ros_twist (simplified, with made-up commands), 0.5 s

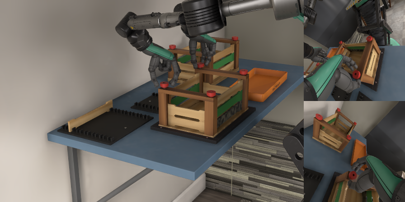R 520 -128 158, -1 0 -100, -19 -98 0, 36, tips 15 21 124, 24 72 125, 6 73 126, -10 40 66, -21 39 59. L 519 121 159, 0 -3 -100, 68 74 -2, 36, tips 15 -21 124, 24 -72 126, 6 -72 125, -10 -40 66, -21 -40 59. Base. Camera -285 1435 667, 51 -79 -35, -84 -54 -3

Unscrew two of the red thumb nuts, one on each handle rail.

right_twist: {linear: {x: -0.001, y: 0.000, z: 0.000}, angular: {x: 0.01, y: -0.01, z: -0.05}}
right_gripper: {position: 0.036}
right_thumb: {thumb_x: 0.000, thumb_y: 0.000, thumb_z: 0.000}
right_index: {index_x: 0.000, index_y: 0.000, index_z: 0.000}
right_middle: {middle_x: 0.000, middle_y: 0.000, middle_z: 0.000}
right_ring: {ring_x: 0.000, ring_y: 0.000, ring_z: 0.000}
right_little: {little_x: 0.000, little_y: 0.000, little_z: 0.000}
left_twist: {linear: {x: -0.001, y: 0.000, z: -0.001}, angular: {x: -0.01, y: 0.00, z: -0.03}}
left_gripper: {position: 0.036}
left_thumb: {thumb_x: 0.000, thumb_y: 0.000, thumb_z: 0.000}
left_index: {index_x: 0.000, index_y: 0.000, index_z: 0.000}
left_middle: {middle_x: 0.000, middle_y: 0.000, middle_z: 0.000}
left_ring: {ring_x: 0.000, ring_y: 0.000, ring_z: 0.000}
left_little: {little_x: 0.000, little_y: 0.000, little_z: 0.000}
cmd_vel: {linear: {x: 0.000, y: 0.000}, angular: {z: 0.000}}
